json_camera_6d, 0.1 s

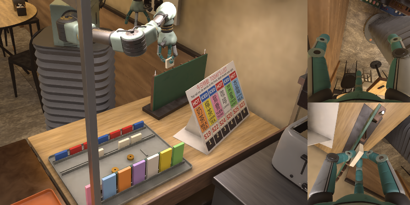R 72 -209 1632, 7 84 53, -71 -33 62, 12, tips 0 -17 146, 10 7 145, -10 8 145. L -98 -456 1967, -5 84 54, -9 53 -84, 142, tips 0 82 147, 71 -41 147, -71 -41 147. Base. Camera 974, 5 -84 -54
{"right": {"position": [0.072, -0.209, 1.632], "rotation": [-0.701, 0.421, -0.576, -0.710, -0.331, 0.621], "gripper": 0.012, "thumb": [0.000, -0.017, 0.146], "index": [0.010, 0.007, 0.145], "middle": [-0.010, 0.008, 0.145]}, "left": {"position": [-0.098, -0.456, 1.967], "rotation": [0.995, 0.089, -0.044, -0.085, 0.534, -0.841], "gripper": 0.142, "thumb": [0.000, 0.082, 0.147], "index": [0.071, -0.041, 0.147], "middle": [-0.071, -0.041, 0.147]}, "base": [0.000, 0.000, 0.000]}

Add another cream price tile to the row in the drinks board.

{"right": {"position": [0.069, -0.196, 1.637], "rotation": [-0.707, 0.426, -0.565, -0.703, -0.337, 0.626], "gripper": 0.000, "thumb": [0.000, -0.012, 0.144], "index": [0.008, 0.004, 0.144], "middle": [-0.009, 0.005, 0.144]}, "left": {"position": [-0.098, -0.456, 1.967], "rotation": [0.995, 0.089, -0.044, -0.085, 0.535, -0.841], "gripper": 0.142, "thumb": [0.000, 0.082, 0.147], "index": [0.071, -0.041, 0.147], "middle": [-0.071, -0.041, 0.147]}, "base": [0.000, 0.000, 0.000]}
